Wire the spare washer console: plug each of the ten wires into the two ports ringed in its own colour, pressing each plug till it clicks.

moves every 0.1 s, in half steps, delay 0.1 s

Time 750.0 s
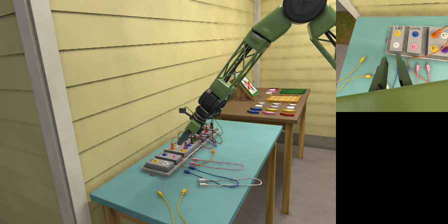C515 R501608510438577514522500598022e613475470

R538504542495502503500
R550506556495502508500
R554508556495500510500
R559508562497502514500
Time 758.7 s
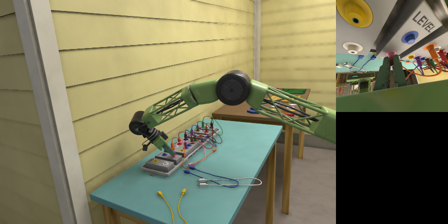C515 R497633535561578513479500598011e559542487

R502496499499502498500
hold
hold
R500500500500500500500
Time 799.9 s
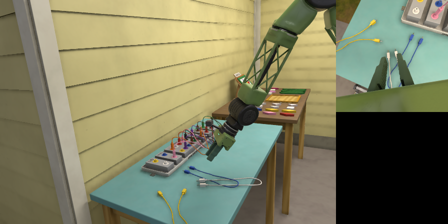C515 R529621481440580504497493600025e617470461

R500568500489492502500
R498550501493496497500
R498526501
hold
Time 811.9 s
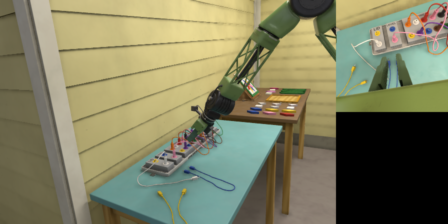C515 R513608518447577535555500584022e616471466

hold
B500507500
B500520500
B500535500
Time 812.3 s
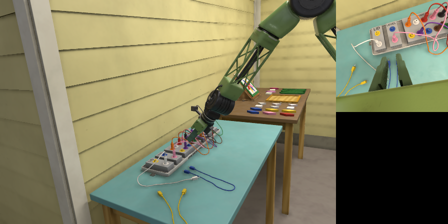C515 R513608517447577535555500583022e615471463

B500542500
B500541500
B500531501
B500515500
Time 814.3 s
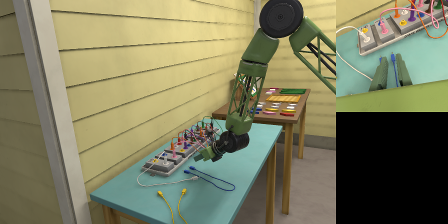C515 R520632515443557559572500570022e590486462

hold
hold
hold
hold
R484512512
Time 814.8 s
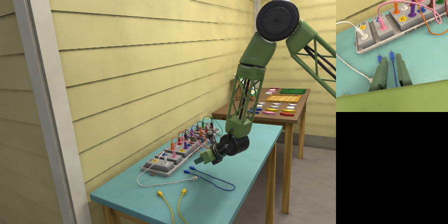C515 R520633515443557559572500570022e589487462

R470526524
R467538526500498500500
R474536519
R482534513
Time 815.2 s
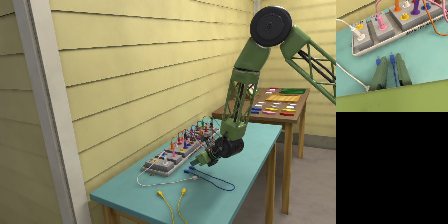C515 R515639519442557558571500570022e583494467

R491526508499500498500
R498512504
hold
hold
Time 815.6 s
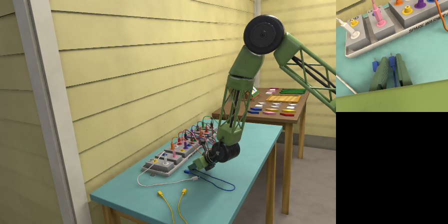C515 R513644521443558558571500570022e581497468

R500500500500500500478
hold
hold
hold
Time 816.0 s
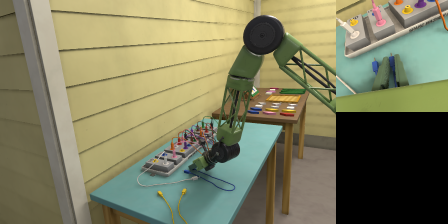C515 R513644521443558558571500570012e581497468

hold
hold
hold
hold
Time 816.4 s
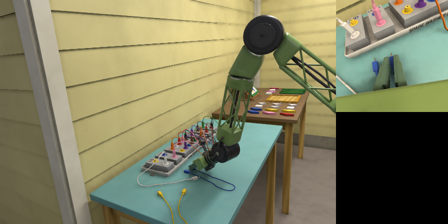C515 R513644521443558558571500570011e581497468

R521484482
R542466466499498498500
R547438463494500499500
R537422469488502500500
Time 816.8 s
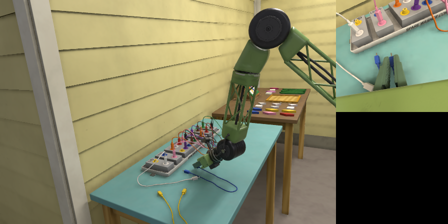C515 R520636515443559557571501570011e588489464

R525414479478506500500
R509424492466508498500
R502432499460510497500
R500434500462510496500
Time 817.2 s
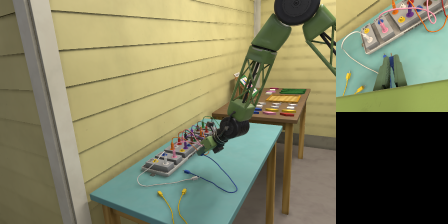C515 R523619513446571546575516564011e606473458

R492436505463510495500
R481442512463510495500
R469452522463508495500
R457466530462508493500
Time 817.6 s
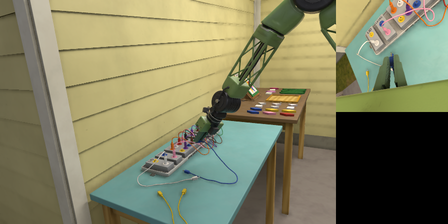C515 R519607515451583528580530552011e616468458

R450480537464510488500
R447490536464508485500
R445496537465506486500
R448498538465506486500
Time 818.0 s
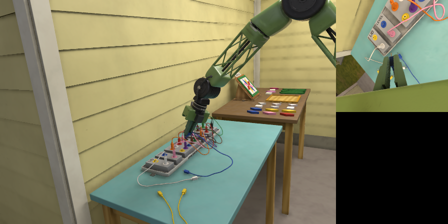C515 R508604523461592507586534538011e609475468

R450498534467506485500
R452498533470504486500
R454498532473502484500
R455498531476502484500
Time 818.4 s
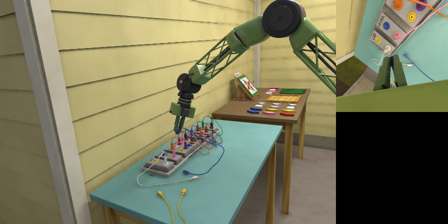C515 R498603531472595486591531528011e598488480

R457500530477502486500
R460498530477500486500
R462504529479500485500
R462512526480500484500
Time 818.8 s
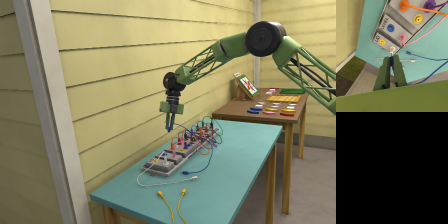C515 R489603538483594470594524522011e587505491

R466520521482500483500
R473534517481498481500
R483548511478498476500
R492560505478498473500
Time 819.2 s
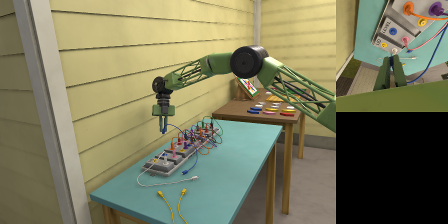C515 R483609542497590457597513520011e575527501

R497570499479496475500
R501574497484496479500
R501570497490498488500
R501556497496500493500
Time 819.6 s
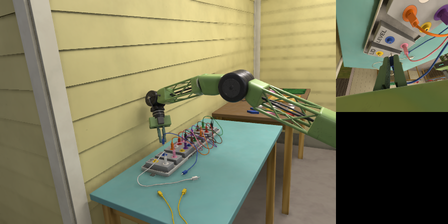C515 R483624542511584446598501521011e566548508

R502528499
hold
R500500500500500500500
hold
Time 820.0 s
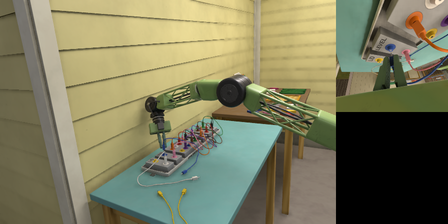C515 R483628542512583446598500521011e565550508

hold
hold
hold
hold
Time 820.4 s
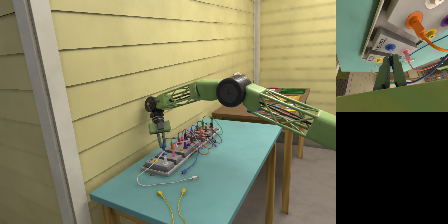C515 R483628542512583446598500521011e565551508

hold
hold
hold
hold
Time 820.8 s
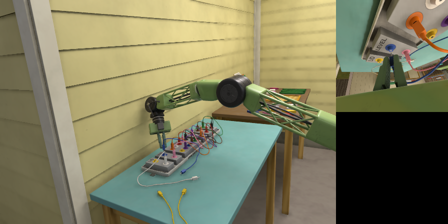C515 R483628542512583446598500521011e565551508

hold
hold
hold
hold
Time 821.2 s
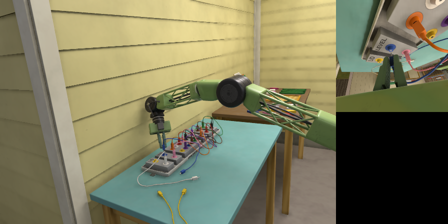C515 R483628542512583446598500521011e565551508

hold
R502504499
R502510499
R502512499
R500514500
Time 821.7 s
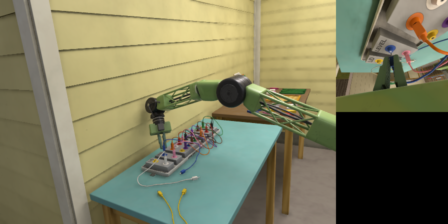C515 R483630542512583446598500521011e565551508

R500516500
R500520500
R500522500
R499524498
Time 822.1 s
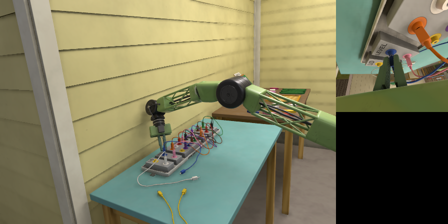C515 R483632542512583446598500521011e565552509

R499528498
R499526498
R500528500
hold
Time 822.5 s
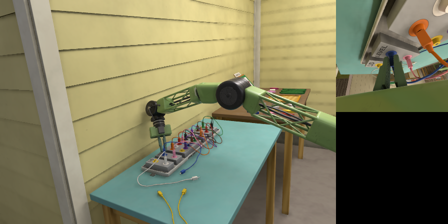C515 R483633542512582445598500521011e565554509

hold
R499512498
R499498498
R499496498
hold
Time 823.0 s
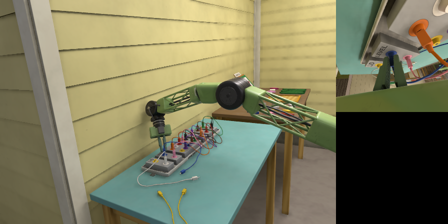C515 R483633542512583446598499521011e565552508

hold
R500500500
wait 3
R500500500500500500511
hold
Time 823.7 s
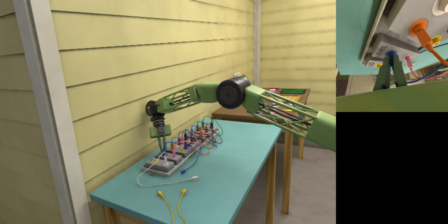C515 R483633542512583446598499521011e565552508

hold
hold
R499488503501500502500
R498460508503502505500
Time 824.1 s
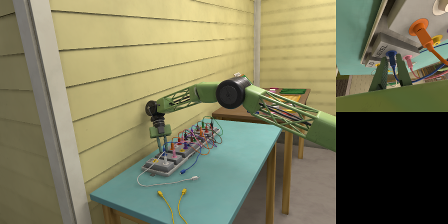C515 R483633542512583446598500521022e565552508

R496432512502506511500
R494424509494516520500
R493434504487528527500
R495448503480536529500
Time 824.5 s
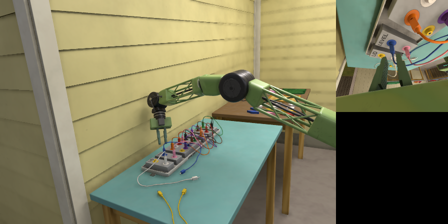C515 R482619543498583444599511513022e573539509

R494464499478542528500
R496476498476546525500
R501474494478546521500
R504480495479546516500
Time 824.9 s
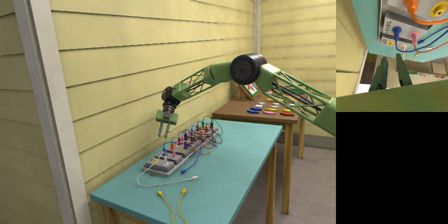C515 R481611543464569438593529479022e585523510

R506482491480548513500
R508486490480548510500
R511490488480548506500
R514492489481550503500
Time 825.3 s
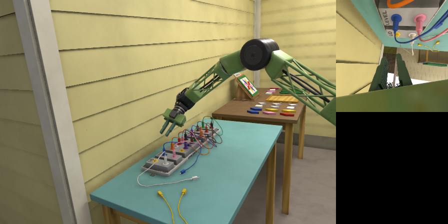C515 R482608541437556446576531443022e594510506

R514494489481552500500
R516498485482554497500
R518502484482558495500
R521502484485560491500
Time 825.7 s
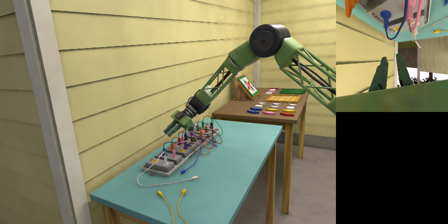C515 R486607538419550468546520414022e601497497

R521504484485562488500
R523506483483562485500
R526508481482562483500
R526506481482560483500
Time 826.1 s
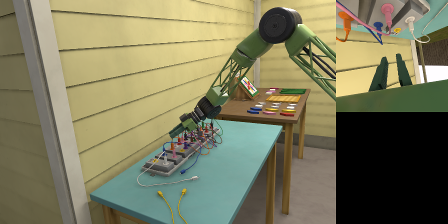C515 R491608535417555501503506400022e604486483

R525506479482558483500
R523506481479556482500
R523506481478554483500
R520506483479546485500
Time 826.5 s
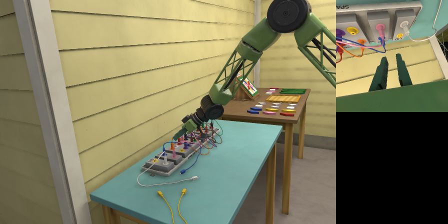C515 R497609530430567525460493408022e604480470

R515504483480538487500
R513502487481534488500
R511502491486526492500
R507504493488516496500
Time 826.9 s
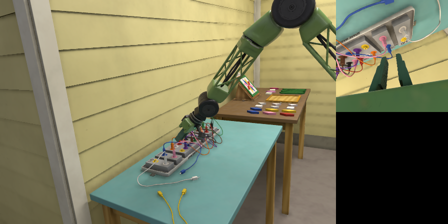C515 R500610526445577532435485425022e603478465

R506504494491512496500
R506502494490512495500
R506504494488512496500
R506502494489512498500
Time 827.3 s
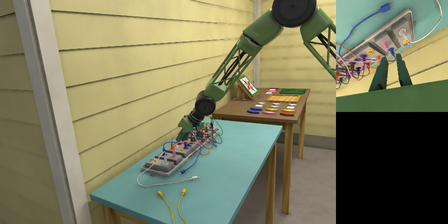C515 R502611525451581531427481434022e603478464

R506502494489514498500
R509506492482520495500
R512510485471530492500
R516514480461538491500
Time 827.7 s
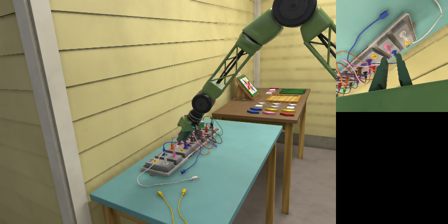C515 R504612523457586527419476447022e603478464

R518516479454540491500
R516520480447542491500
R510522482442542494500
R508522483440540498500
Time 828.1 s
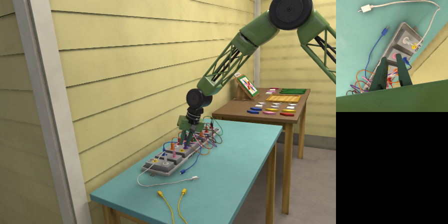C515 R507616519468595505406469486022e601481470

R506524487438536499500
R502524489436536500500
R500524493436534503500
R498520497435532506500
